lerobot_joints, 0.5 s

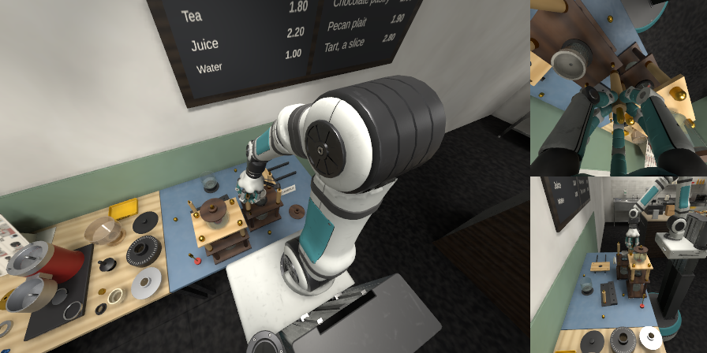R joints 1 0 139 20 42 -104, 395 55 328, 1 23 -97, 3 97 23, 16, tips 0 -16 146, 15 -5 146, 9 13 146, -10 13 146, -15 -5 146. Torso joints 852. Base. Head -25 52. Camera 8 155 972, 56 -26 -79, -42 -91 0
{"j1.pos": 0.6, "j2.pos": 0.0, "j3.pos": 139.1, "j4.pos": 20.0, "j5.pos": 42.3, "j6.pos": -103.9, "grip.pos": 10, "thumb_x.pos": 0.0, "thumb_y.pos": -15.8, "thumb_z.pos": 146.1, "index_x.pos": 14.8, "index_y.pos": -4.8, "index_z.pos": 145.9, "middle_x.pos": 9.4, "middle_y.pos": 13.1, "middle_z.pos": 145.7, "ring_x.pos": -9.6, "ring_y.pos": 13.1, "ring_z.pos": 146.0, "little_x.pos": -15.2, "little_y.pos": -4.7, "little_z.pos": 145.7, "t1.pos": 852.4, "forward.pos": 0.0, "left.pos": 0.0, "turn_left.pos": 0.0, "pan.pos": -25.0, "tilt.pos": 52.0}

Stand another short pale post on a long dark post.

{"j1.pos": 0.8, "j2.pos": 1.6, "j3.pos": 140.6, "j4.pos": 21.1, "j5.pos": 39.6, "j6.pos": -106.6, "grip.pos": 1, "thumb_x.pos": 0.0, "thumb_y.pos": 3.6, "thumb_z.pos": 134.4, "index_x.pos": -10.9, "index_y.pos": 3.0, "index_z.pos": 128.1, "middle_x.pos": -6.1, "middle_y.pos": -7.3, "middle_z.pos": 128.4, "ring_x.pos": 7.0, "ring_y.pos": -9.2, "ring_z.pos": 127.5, "little_x.pos": 9.7, "little_y.pos": 2.5, "little_z.pos": 128.6, "t1.pos": 852.4, "forward.pos": 0.0, "left.pos": 0.2, "turn_left.pos": 0.0, "pan.pos": -25.0, "tilt.pos": 51.9}
